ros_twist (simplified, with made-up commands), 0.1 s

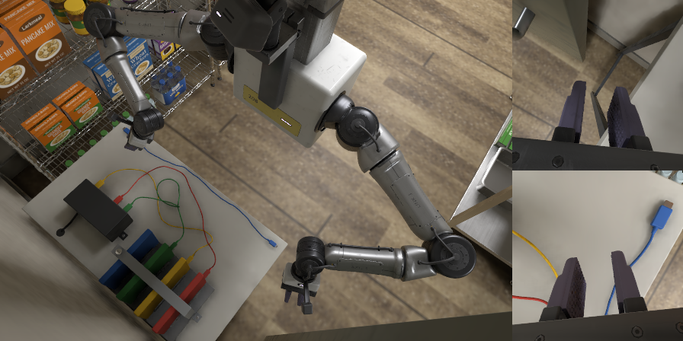R 358 -383 93, 31 -41 -86, -81 -58 -1, 30. L 427 371 189, 45 21 -87, 43 -91 0, 26. Base. Camera 629 298 1267, -37 -21 -91, -63 78 7

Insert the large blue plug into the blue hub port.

right_twist: {linear: {x: -0.091, y: -0.104, z: -0.036}, angular: {x: 0.04, y: 0.04, z: -0.71}}
right_gripper: {position: 0.030}
left_twist: {linear: {x: 0.000, y: 0.000, z: 0.000}, angular: {x: 0.00, y: 0.00, z: 0.00}}
left_gripper: {position: 0.026}
cmd_vel: {linear: {x: 0.000, y: 0.000}, angular: {z: 0.00}}
